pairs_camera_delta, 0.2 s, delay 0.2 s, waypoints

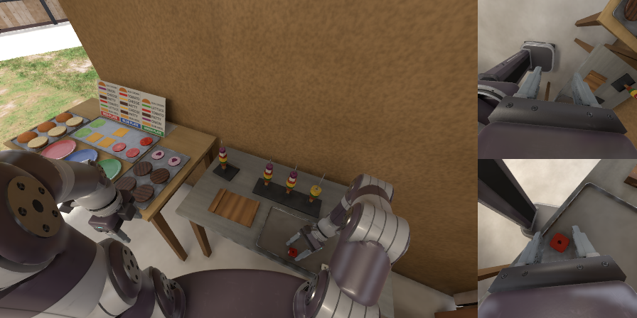R 236 392 815, -64 68 35, -38 -68 63, 57. L -308 192 539, 0 68 73, 10 -73 68, 60. Base. Camera 908, 0 -68 -73

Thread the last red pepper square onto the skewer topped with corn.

R: position x=+2 y=+14 z=+15 rotation rx=+0.1 ry=+0.2 rz=-0.1 | L: position x=+0 y=+0 z=+0 rotation rx=+0.2 ry=+0.1 rz=+0.2 | base forward=+0 left=+0 turn_left=+0.0
